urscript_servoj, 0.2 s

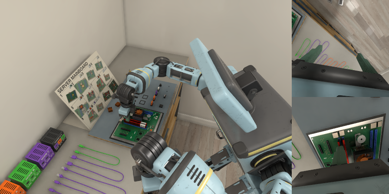R joints 117 48 -84 96 -92 94 77, 546 -277 73, 1 0 -100, -49 -87 0, 0. L joints 155 33 -102 83 119 -101 50, 525 200 300, 0 0 -100, 0 100 0, 110. Torso joints 375. Base. Camera 585 462 947, -14 -71 -69, -98 18 0
servoj([2.0410, 0.8430, -1.4660, 1.6679, -1.6020, 1.6415, 1.3392]) # right
rq_move(255) # right
servoj([2.7090, 0.5795, -1.7864, 1.4523, 2.0711, -1.7692, 0.8664]) # left
rq_move(0) # left
set_torso([0.375])
set_base([0.000, 0.000, 0.0000])

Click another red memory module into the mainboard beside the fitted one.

servoj([2.0375, 0.8414, -1.4672, 1.6634, -1.5977, 1.6433, 1.3363]) # right
servoj([2.7079, 0.5778, -1.7868, 1.4504, 2.0708, -1.7692, 0.8657]) # left
set_base([0.000, 0.000, -0.0001])
